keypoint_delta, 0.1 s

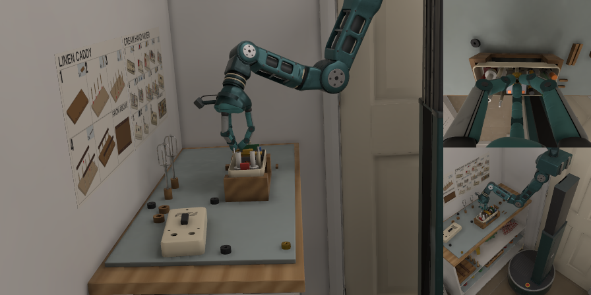R 9 389 1520, 1 100 1, 58 -1 81, 8, tips 0 -12 153, 11 6 153, -10 6 152. Base. Camera 527, -2 25 97, 100 8 0

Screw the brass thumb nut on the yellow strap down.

R499500501509499498487500498t500500500i499500499m500500500 B500500500
